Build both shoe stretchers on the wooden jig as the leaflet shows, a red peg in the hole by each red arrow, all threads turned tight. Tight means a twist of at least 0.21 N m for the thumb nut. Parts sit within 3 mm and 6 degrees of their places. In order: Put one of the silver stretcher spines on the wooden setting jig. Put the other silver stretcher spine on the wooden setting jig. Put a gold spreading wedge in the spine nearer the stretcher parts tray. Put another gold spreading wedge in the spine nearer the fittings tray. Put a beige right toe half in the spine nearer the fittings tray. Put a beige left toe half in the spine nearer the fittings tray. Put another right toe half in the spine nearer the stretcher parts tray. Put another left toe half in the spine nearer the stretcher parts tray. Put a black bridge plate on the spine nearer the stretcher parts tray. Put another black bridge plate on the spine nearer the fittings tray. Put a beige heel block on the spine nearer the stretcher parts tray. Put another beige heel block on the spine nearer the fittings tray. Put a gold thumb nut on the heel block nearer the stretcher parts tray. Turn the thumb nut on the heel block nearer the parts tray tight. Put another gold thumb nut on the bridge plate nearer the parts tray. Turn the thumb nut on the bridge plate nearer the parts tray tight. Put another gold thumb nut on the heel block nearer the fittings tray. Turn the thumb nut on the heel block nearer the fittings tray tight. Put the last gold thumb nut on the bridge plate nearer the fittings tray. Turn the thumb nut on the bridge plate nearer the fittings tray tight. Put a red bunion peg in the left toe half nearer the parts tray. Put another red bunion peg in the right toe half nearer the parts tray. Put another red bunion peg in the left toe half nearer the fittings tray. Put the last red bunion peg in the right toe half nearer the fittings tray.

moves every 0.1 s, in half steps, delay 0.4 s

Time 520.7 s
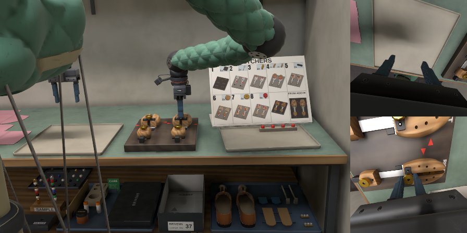C518 R498613606500600500522500598025e552530494 L387592603500600500600500490070e271508562

R499498496500612500500
R499498496500616500500e466536497
R499498498501616502500
R501498498500620500500
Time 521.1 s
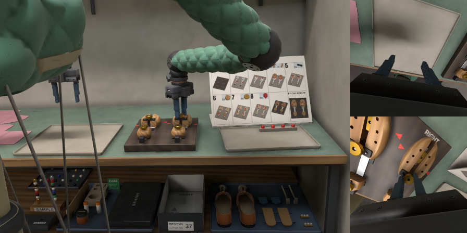C518 R498613606500600500588500548025e548537490 L387592603500600500600500490070e271508562

R499498498502618499500
R499498498502616499500e457538496
R499498498501618502500
R499498498501620502500
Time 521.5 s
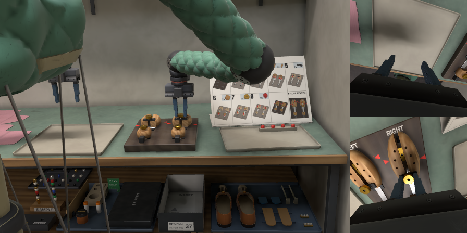C518 R498613606500600500593500462025e542546487 L387592603500600500600500490070e271508562

R499498496502620499500e445538497
R499498498502618499500
R499498498500618500500
R498498499500618500500e434538503
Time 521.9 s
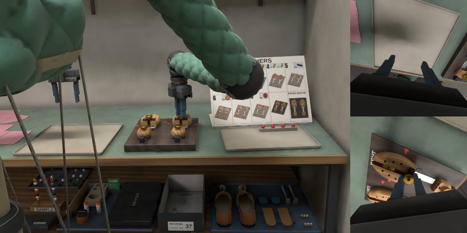C518 R498613606500600500529500404025e533556484 L387592603500600500600500490070e271508562

R498498499502596499500
R499498498502572499500
R499498498500540500500
R499498498500516500500
